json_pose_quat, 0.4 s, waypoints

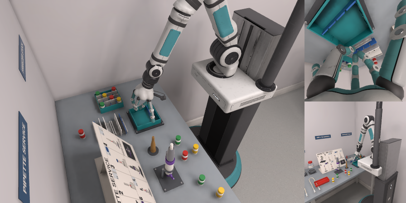R 491 -60 109, 34 -5 -94, 94 1 34, 9, tips 0 -12 147, 112 -36 129, 8 10 147, -8 11 147, -113 -37 129. Base. Camera 730 696 947, -27 -65 -71, -92 39 0
{"arm": {"position": [0.491, -0.060, 0.109], "rotation": [0.139, 0.697, 0.696, 0.106], "gripper": 0.009, "thumb": [0.000, -0.012, 0.147], "index": [0.112, -0.036, 0.129], "middle": [0.008, 0.010, 0.147], "ring": [-0.008, 0.011, 0.147], "little": [-0.113, -0.037, 0.129]}, "base": [0.000, 0.000, 0.000]}

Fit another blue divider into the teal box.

{"arm": {"position": [0.575, -0.059, 0.105], "rotation": [0.036, 0.705, 0.708, 0.026], "thumb": [0.000, -0.012, 0.146], "index": [0.112, -0.037, 0.129], "middle": [0.008, 0.011, 0.146], "ring": [-0.007, 0.011, 0.147], "little": [-0.112, -0.037, 0.129]}}
